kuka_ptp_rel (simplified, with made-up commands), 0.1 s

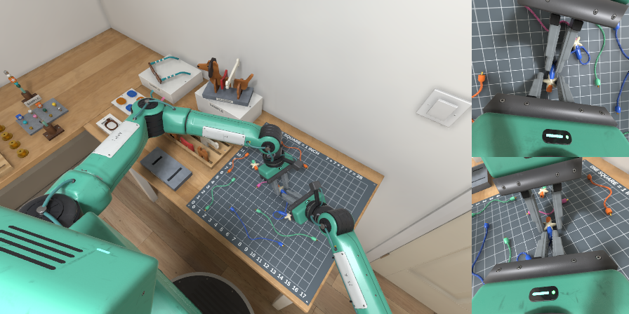R joints 41 35 -56 105 -106 48 -27, 571 -14 830, 22 79 -57, 96 -27 0, 10. L joints 74 28 -87 92 -88 68 -44, 581 18 828, -10 -39 -91, -97 25 0, 30. Torso joints 590. Base. Camera 183 -135 1637, 41 37 -83, 63 -77 -3

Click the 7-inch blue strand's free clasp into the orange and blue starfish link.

R: GRIP(0.5)
L: GRIP(0.4)
